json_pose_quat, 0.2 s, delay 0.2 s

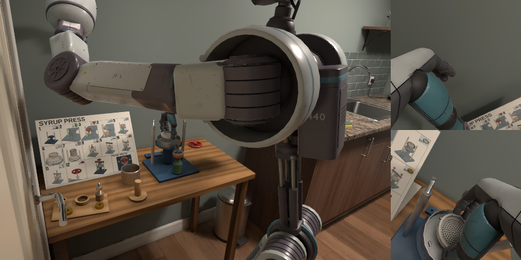R 620 -254 192, 1 1 -100, 93 -36 0, 70, tips 22 11 153, 30 102 155, 6 101 154. L 861 47 618, 0 0 -100, -94 33 1, 119, tips 21 14 152, 30 -130 154, 6 -130 154. Base. Camera -184 685 705, 52 -77 -37, -80 -59 8
{"right": {"position": [0.620, -0.254, 0.192], "rotation": [0.000, -0.826, -0.564, -0.004], "gripper": 0.070, "thumb": [0.022, 0.011, 0.153], "index": [0.030, 0.102, 0.155], "middle": [0.006, 0.101, 0.154]}, "left": {"position": [0.861, 0.047, 0.618], "rotation": [0.000, 0.577, -0.817, -0.003], "gripper": 0.119, "thumb": [0.021, 0.014, 0.152], "index": [0.030, -0.130, 0.154], "middle": [0.006, -0.130, 0.154]}, "base": [0.000, 0.000, 0.000]}

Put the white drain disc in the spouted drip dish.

{"right": {"position": [0.618, -0.255, 0.183], "rotation": [-0.005, -0.802, -0.597, 0.000], "gripper": 0.055, "thumb": [0.022, 0.024, 0.152], "index": [0.030, 0.093, 0.154], "middle": [0.006, 0.096, 0.154]}, "left": {"position": [0.862, 0.047, 0.618], "thumb": [0.021, 0.013, 0.152]}}
